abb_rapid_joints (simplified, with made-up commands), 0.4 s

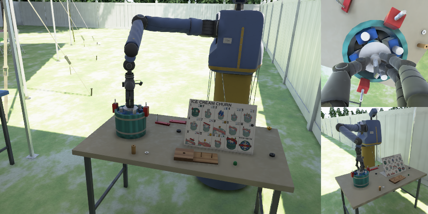R joints 102 55 -122 81 -67 10 93, 818 -578 208, 2 2 -100, 92 39 3, 18, tips 0 -21 177, 15 21 178, -15 19 177. Torso joints 780. Base. Camera 2351 190 822, -88 -32 -35, -34 94 1
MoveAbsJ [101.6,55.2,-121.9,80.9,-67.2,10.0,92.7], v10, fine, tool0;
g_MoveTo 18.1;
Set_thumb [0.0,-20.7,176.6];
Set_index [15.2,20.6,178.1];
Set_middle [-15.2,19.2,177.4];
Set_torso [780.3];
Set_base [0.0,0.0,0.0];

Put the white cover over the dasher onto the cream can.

MoveAbsJ [101.4,55.2,-121.9,80.8,-67.0,9.9,92.6], v10, fine, tool0;
g_MoveTo 2.7;
Set_thumb [0.0,-7.4,172.2];
Set_index [15.2,8.5,174.0];
Set_middle [-15.2,10.1,174.3];
